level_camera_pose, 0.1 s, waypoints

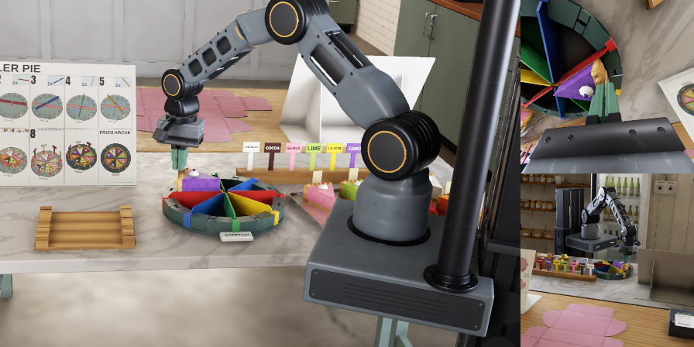R -137 617 1642, 0 100 1, -98 0 17, 1. Base. Camera 721, 3 36 93, 100 -8 0
R466654660500600501402500517001 B500500500

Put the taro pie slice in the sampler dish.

R466659660500600500402500518001
